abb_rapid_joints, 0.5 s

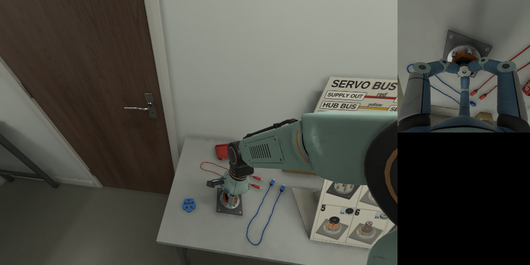R joints -19 12 120 -5 38 34, 360 132 48, 0 0 -100, 98 -19 0, 19, tips 0 -18 132, 18 7 133, -12 10 132. Torso joints 188. Base. Camera 61 220 625, 74 10 -66, 13 -99 0
MoveAbsJ [-19.3,11.8,119.7,-5.3,38.4,34.3], vmax, fine, tool0;
g_MoveTo 19.2;
Set_thumb [0.0,-17.5,132.3];
Set_index [18.0,6.8,132.8];
Set_middle [-12.3,10.2,131.6];
Set_torso [188.4];
Set_base [0.0,0.0,0.0];

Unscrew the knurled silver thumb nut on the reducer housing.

MoveAbsJ [-19.4,12.1,119.3,-5.1,38.8,-32.0], vmax, fine, tool0;
g_MoveTo 4.2;
Set_thumb [0.0,-12.6,129.1];
Set_index [8.7,-0.5,125.4];
Set_middle [-6.7,7.5,127.6];
